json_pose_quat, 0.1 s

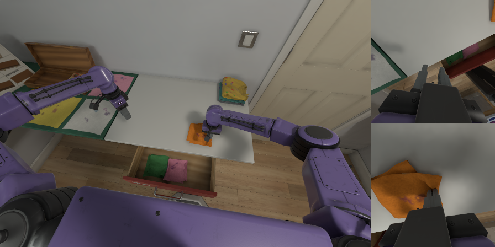R 500 -70 815, 0 -3 -100, -6 -100 2, 2. L 473 361 972, -9 -11 -99, -61 -78 14, 29. Base. Head 9 57. Camera 117 10 1520, 54 8 -84, 15 -99 0
{"right": {"position": [0.500, -0.070, 0.815], "rotation": [0.013, 1.000, -0.028, 0.002], "gripper": 0.002}, "left": {"position": [0.473, 0.361, 0.972], "rotation": [0.067, 0.944, -0.323, -0.023], "gripper": 0.029}, "base": [0.000, 0.000, 0.000], "head": [0.150, 1.000]}

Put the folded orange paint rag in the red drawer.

{"right": {"position": [0.499, -0.071, 0.817], "rotation": [0.000, 1.000, -0.028, 0.000], "gripper": 0.017}, "left": {"position": [0.474, 0.361, 0.972], "rotation": [0.068, 0.944, -0.323, -0.024]}}
